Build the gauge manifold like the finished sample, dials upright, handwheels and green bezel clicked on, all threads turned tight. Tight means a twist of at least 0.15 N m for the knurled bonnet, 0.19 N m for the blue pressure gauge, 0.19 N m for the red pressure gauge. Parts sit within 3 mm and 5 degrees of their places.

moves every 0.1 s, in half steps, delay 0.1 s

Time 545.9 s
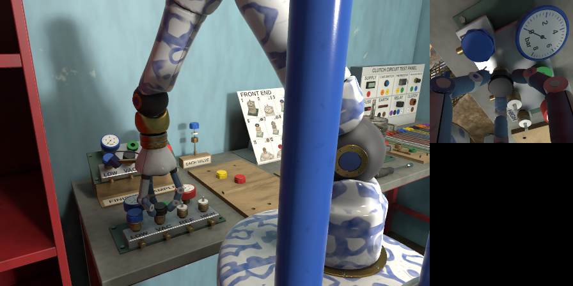C517 R468588415500600500544500590034t500475645i522511646m478512647e509466378

hold
Rt500499500i501501500
R502498501t500501500
R502488501t500500501i502502501m498502500
R501474502t500498501i502502501
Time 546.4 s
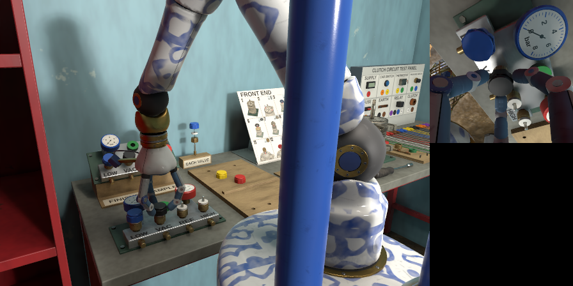C517 R468588415500600500544500590037t500473645i523512645m477513646e510466378

R508460517i502502501m498502501
R518454534t500498501m498501501
R531460560i501501501
R540472581501500498500t500499501
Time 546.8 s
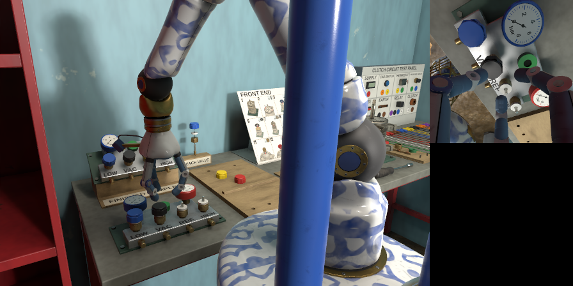C517 R471579420499600500544500590042t500471646i525514646m475515646e515464377

R544486591i501501500
R548496592
R548504592
R547508594
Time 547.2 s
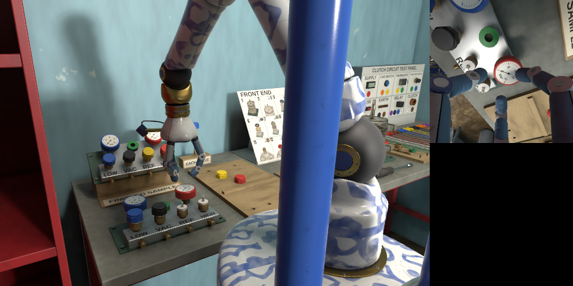C517 R481576440500600500544500590044t500470647i526515646m474515647e516464385

R545512593500500500500
R547516594
R548520590
R546522589
